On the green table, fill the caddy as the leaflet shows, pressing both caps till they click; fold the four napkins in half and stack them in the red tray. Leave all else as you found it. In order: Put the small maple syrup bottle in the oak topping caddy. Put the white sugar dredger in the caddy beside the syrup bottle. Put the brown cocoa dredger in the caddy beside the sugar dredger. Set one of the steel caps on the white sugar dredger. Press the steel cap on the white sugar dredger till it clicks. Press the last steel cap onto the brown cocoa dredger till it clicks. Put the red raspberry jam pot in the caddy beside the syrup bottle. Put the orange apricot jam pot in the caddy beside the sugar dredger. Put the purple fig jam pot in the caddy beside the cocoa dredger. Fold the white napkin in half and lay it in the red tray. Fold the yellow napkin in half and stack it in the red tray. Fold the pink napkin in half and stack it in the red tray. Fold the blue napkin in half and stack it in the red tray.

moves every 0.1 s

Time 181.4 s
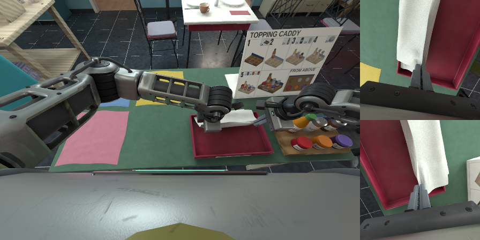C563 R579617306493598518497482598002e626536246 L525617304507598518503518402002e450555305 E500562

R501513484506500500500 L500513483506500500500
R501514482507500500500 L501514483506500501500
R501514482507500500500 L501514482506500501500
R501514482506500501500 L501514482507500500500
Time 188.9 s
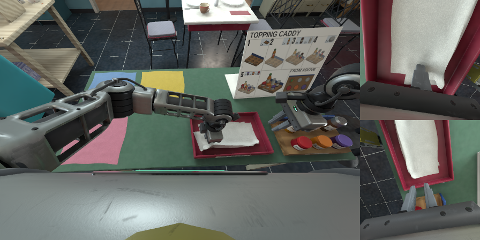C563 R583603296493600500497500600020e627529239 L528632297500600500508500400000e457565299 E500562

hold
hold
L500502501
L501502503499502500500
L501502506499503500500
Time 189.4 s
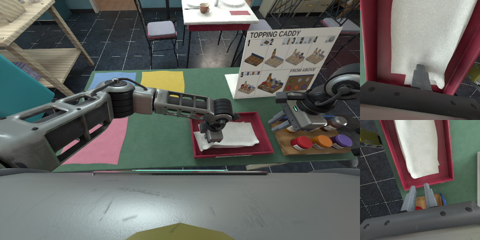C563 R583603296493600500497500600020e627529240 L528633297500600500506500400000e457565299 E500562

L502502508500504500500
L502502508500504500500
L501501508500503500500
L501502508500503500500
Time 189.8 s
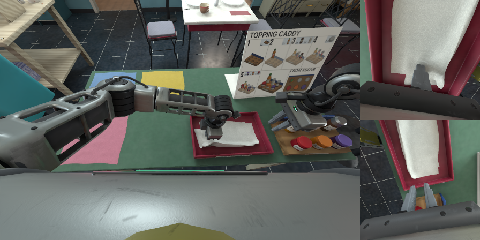C563 R583603296493600500497500600020e627529240 L529633300500600499502499400000e458564300 E500562

L502502508500504500500
L502501508501504500500
L501502508501503500500
L501501508500503500500
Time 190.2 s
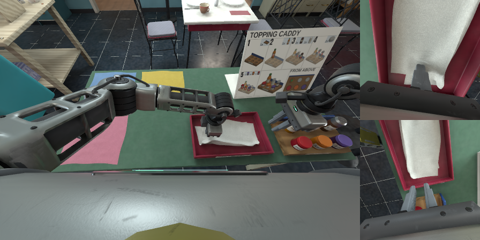C563 R583603296493600500497500600020e627529239 L530633303500600500496500400000e459563300 E500562

L501501508500504500500
L502502506
hold
hold
hold
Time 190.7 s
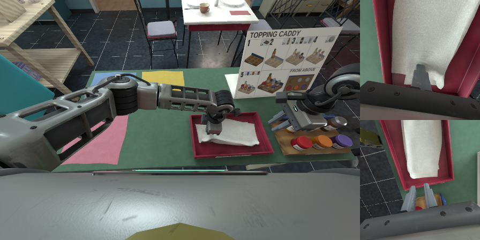C563 R583603296493600500497500600020e627529239 L530633305500600500493500400000e460562300 E500562

L500497501
L499491501500500499500
L497487502500499497500
L494486503500498495500
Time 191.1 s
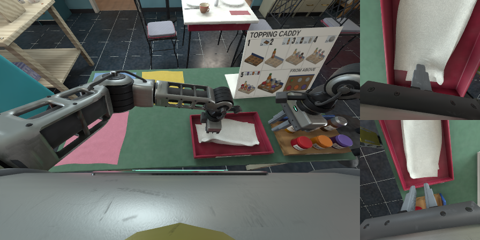C563 R583603296493600500497500600020e627529239 L529629305503600500494500400000e458561301 E500562

L492490505500497493500
L489497507500496492500
L488500507500496492500
L488501507499497493500
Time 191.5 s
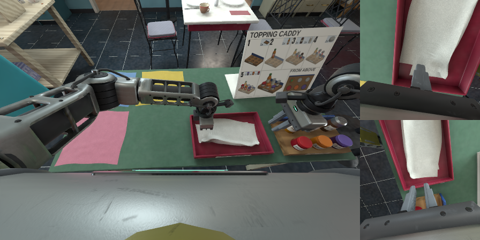C563 R583603296493600500497500600020e627529239 L525627308514599500499500400000e447561303 E500562

L487503507499497493500
L487505507500497494500
L491508505500498496500
L497510502
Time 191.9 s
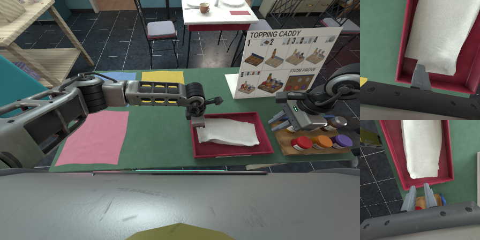C563 R584603296493600500497500600020e627529239 L520630311521598500503500400000e438563302 E500562

L499507500
L500502500
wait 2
L501501500
L501502500
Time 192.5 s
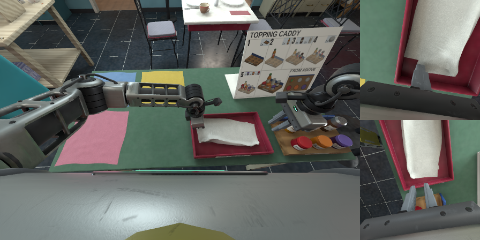C563 R583603296493600500497500600020e627529239 L520631311521598500503500400000e438564301 E500562

hold
L500502500
L500503500
L501503500
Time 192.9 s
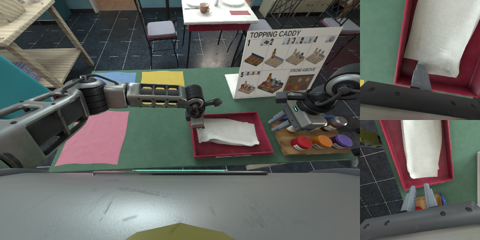C563 R583603296493600500497500600020e627529239 L520632311521598500503500400000e438564301 E500562

L501502500
L500502500
L500503501
L501503503500501500500
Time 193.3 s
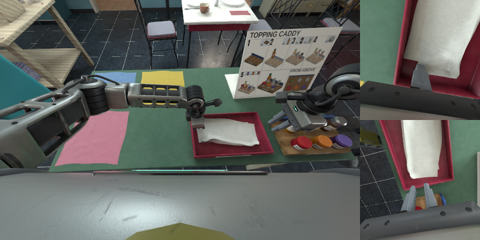C563 R584603296493600500497500600020e627529240 L521632311521598500502500400000e439565301 E500562

L501503505500502500500
L501503506500502500500
L501502506
L501502506500501501500
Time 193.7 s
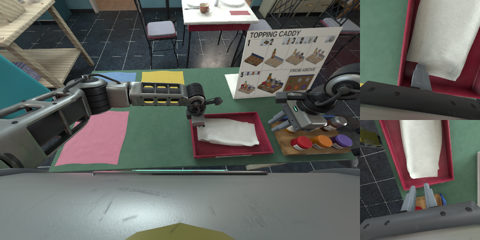C563 R583603296493600500497500600020e627529240 L521632313521598499500499400000e440564301 E500562

L501502506500502500500
L501502506501502500500
L500502506
L500502503500501500500
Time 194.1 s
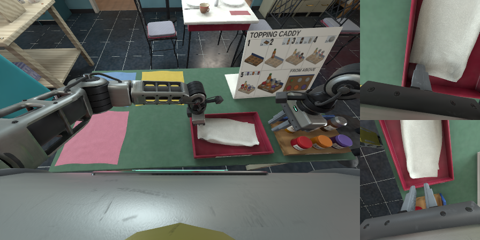C563 R583603296493600500497500600020e627529239 L522632315521598499498500400000e441564302 E500562

hold
hold
hold
L500502503
L500501506500501500500
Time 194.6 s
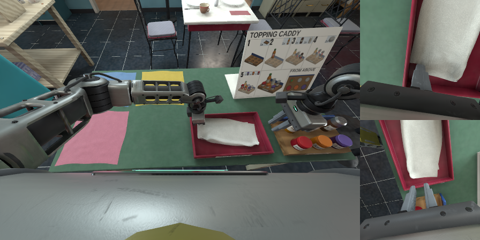C563 R583603296493600500497500600020e627529240 L522632315521598499497500400000e441564302 E500562

L500501507
L500501506500502500500
L500501506
L500502506501501500500
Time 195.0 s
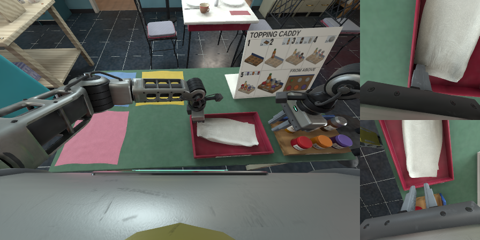C563 R583603296493600500497500600020e627529239 L522632318521598498495500400000e442563302 E500562

hold
hold
hold
hold
L499494501
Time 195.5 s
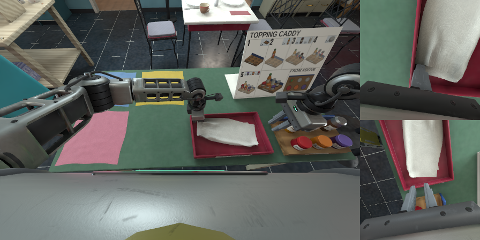C563 R583603296493600500497500600020e627529239 L522632318521598499494500400000e442563302 E500562

L498486501500500501500
L494476499500499502500
L488472496500498505500
L483472493500496507500
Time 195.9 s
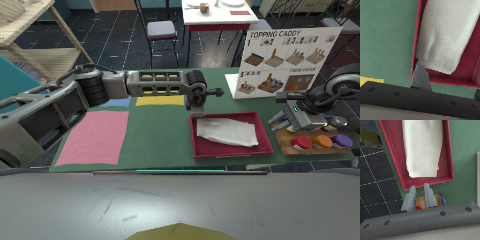C563 R583603296493600500497500600020e627529239 L519623318518598499496500400000e439558304 E500562

L482474491500494509500
L484480492500495508500
L488486494499497505500
L493493497499499503500
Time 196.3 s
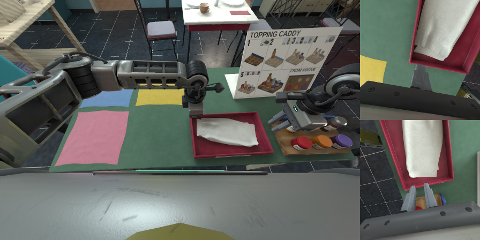C563 R583603296493600500497500600020e627529239 L512614314508600500502500400000e437553306 E500562

hold
hold
L507502497
L514504493
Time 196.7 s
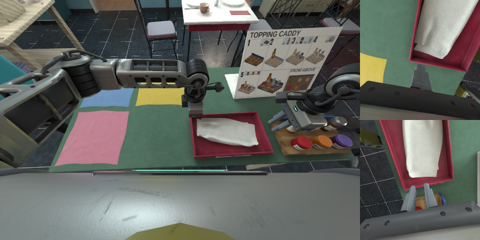C563 R584603296493600500497500600020e627529239 L513614314506600500502500400000e438553306 E500562

L522506488500501501500
L528508485500502502500
L530511484500503503500
L528514485500503503500
